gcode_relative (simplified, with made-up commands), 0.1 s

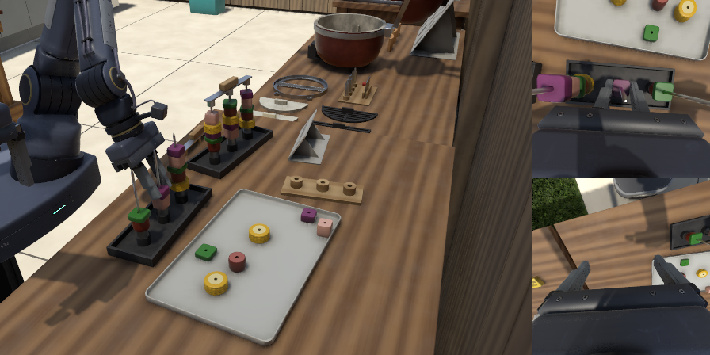R 421 -201 252, 0 0 -100, 0 100 0, 110. L 433 114 87, 41 6 -91, 14 -99 0, 29. Base. Camera 1011 -494 627, -41 74 -54, 88 48 0

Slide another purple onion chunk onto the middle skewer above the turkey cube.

T2 G91 G1 X-0.4 Y0.2 Z0.2 A0.0 B0.0 C0.0 S40.8
